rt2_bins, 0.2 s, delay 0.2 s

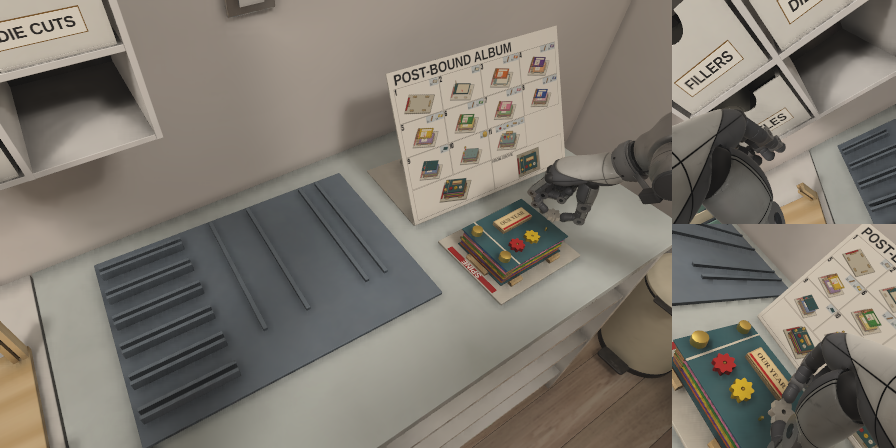R 430 -510 866, 0 0 -100, 97 24 0, 9, tips 17 33 122, 18 70 123, 7 47 74, -11 45 66. L 673 250 1166, 0 0 -100, -100 0 0, 104, tips 9 10 133, 25 -112 135, 7 -113 135, -11 -113 131. Base. Camera 253 168 1473, 51 -44 -74, -65 -76 0

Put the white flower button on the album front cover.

0 127 131 125 130 127 128 255 128 128 128 128 128 128 128 128 128 128 128 128 128 128 128 128 128 128 0 128 128 128 128 128 128 128 128 128 128 128 128 128 128 128
